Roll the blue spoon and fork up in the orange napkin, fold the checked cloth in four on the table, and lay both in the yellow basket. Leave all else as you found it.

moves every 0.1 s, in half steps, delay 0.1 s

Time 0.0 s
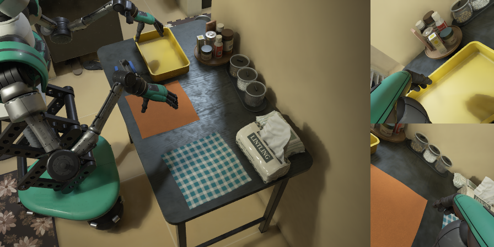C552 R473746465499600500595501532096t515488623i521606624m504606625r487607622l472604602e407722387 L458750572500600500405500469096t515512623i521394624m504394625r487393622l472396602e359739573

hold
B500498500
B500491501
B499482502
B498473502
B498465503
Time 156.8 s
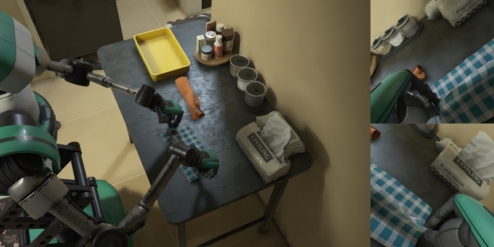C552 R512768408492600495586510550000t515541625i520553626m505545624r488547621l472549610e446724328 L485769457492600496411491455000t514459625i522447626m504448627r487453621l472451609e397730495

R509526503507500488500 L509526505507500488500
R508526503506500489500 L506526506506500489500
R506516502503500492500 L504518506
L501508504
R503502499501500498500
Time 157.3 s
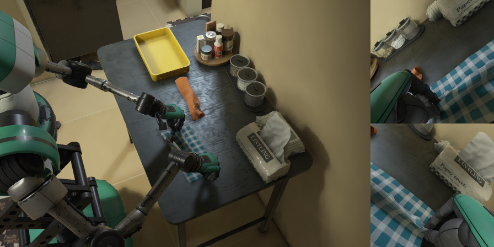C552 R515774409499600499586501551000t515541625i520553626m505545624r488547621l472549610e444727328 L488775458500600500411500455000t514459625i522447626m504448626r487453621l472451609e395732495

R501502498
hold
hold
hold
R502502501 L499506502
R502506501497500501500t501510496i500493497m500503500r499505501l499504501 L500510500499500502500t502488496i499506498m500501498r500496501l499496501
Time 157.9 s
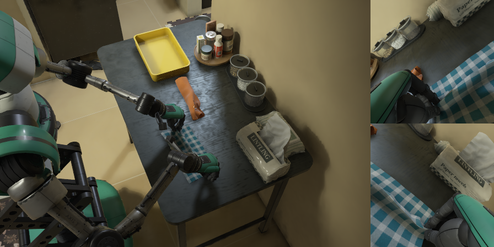C552 R515775409500600500586500551000t515541625i520553626m505544624r488547621l472549610e443727328 L488775458500600500411500455000t514459625i522447626m504448626r487453621l472451609e395732495

R504506501t501493499i501511501m499517502r498518502l497515502 L502510501t501506500i500491501m499488500r499485502l498485502
R506502502499500502500t500477500i501522500m499532502r499528501l499527501 L505506504t501523500i499482500m500479501r500476501l499473501
R508500503t500474500i500525500m499531501r499529500l501526499 L506504506t501527500i499477500m500476500r499472501l501473499
R507500505t500478500i500522498m500519499r501517498l502515499 L507502505t500523499i499479498m500484499r501482499
R507500505t500490500i499517496m500508499l502508498 L507502505t500515498i499480497m500491499r501490499l502491498
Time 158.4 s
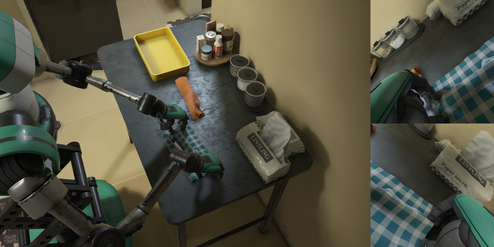C552 R516776409499600499586501551031t515524625i521568627m504571626r486573623l470573611e444727329 L489776459499600500411499455028t515475625i521434626m504429627r486431623l471427611e395732494

R506498506t500497500i500511496l501504499 L508500503t500510498i500484497
R506498506i500503499 L508500503i500488498
R505500504i500497501 L506500502t500501500i501500501
R506500502i500495502l500501500 L505500504t500497501m500501500r500501500l500502500
R508500503i500496501 L508498503t500490501i500508502m500502500r500504500l500504500
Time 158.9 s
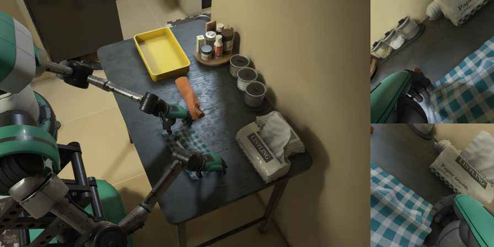C552 R518776410499600499586501551052t515514624i521582625m504579625r487579621l472581609e445727331 L491777460499600500411499455059t515491623i521413624m504421626r487421622l472418609e396731494

R507498505 L508498503t501486500i500508501m500504499
R507500505 L508500503t501484498i500509500m500505499r500504500l500504500
R505500504 L507500505t500489499i500507500m500505499r500504500l500504500
R505500504 L505500504t500496500m500504500r500505500l500506500
R507498505 L505498504m500504500r500505500l500506500
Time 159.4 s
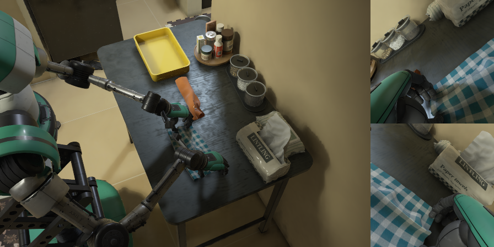C552 R519776411499600499586501551050t515514624i521579625m504579625r487579621l472582609e446727333 L493777461499600500411499455032t516474623i521425625m504427625r487426622l472424609e397731494

R507498505 L507498505t500502500i500502500r500505500l500505500
R508500503e508494503 L507500505m500503500r500504500l500504500
R506500502 L505498504t500502500r500503500
R506490500 L503490503
R503478499 L501480504r500501500l500501500
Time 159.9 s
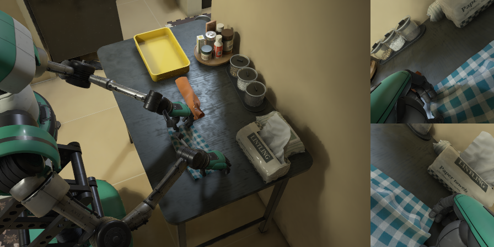C552 R521776412499600499586501551050t515514624i521579625m504579625r487579621l472582609e447726334 L494776462499600500411499455031t516476623i521428625m504431625r488433622l472431609e398730493

R499470491501498498500 L492472504i500499500
R493468483 L482468504500502500500t499508501i500495501m500491501r500489500l500490500e492492521
R488466474501498498500 L471464502t499510501i500493501m500489501r500488500l501489500
R487464472501498498500 L469466504501502498500i500494500r500489500
R490476481500498500500 L478478501501502498500t500504500m500496500l500494500
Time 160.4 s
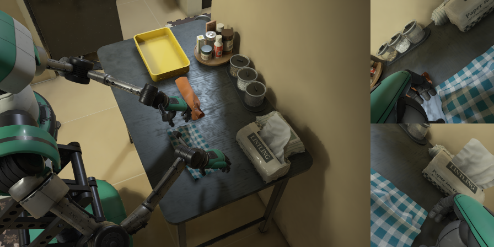C552 R520768408501600499586500552050t515514624i521579625m504579625r487579621l472582609e447724330 L490768463500600500410500456046t515483624i521422626m504423626r487423622l473422609e397729497

L491492501
hold
hold
hold
L500498500
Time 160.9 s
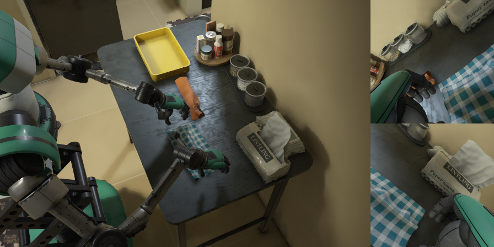C552 R519766407500600499585500552050t515514624i521579625m504579625r487579621l472582609e447723327 L489767463500600500410500457050t515485624i521420625m504421625r487421622l472418609e395729499

hold
L500498500
hold
L501498498
hold
L500498500
R493500519t500505500i500495500m500495500r500495500l500495500 L495496507500504500500
